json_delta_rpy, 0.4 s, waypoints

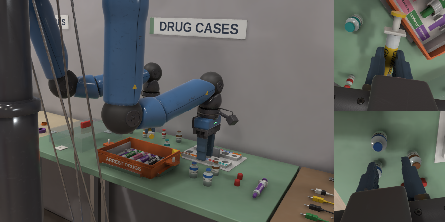R 366 -275 82, 0 1 -100, 100 8 0, 38. L 450 21 78, 0 0 -100, -73 69 0, 17. Base. Camera -490 -747 449, 78 58 -23, 60 -80 5

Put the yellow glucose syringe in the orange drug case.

{"right": {"position": {"x": 16.5, "y": -76.7, "z": -0.4}, "rotation": {"roll": -0.3, "pitch": 0.0, "yaw": -37.5}}, "left": {"position": {"x": -56.7, "y": -66.0, "z": -0.4}, "rotation": {"roll": -0.3, "pitch": 0.0, "yaw": -19.4}, "grip": 0.12}}
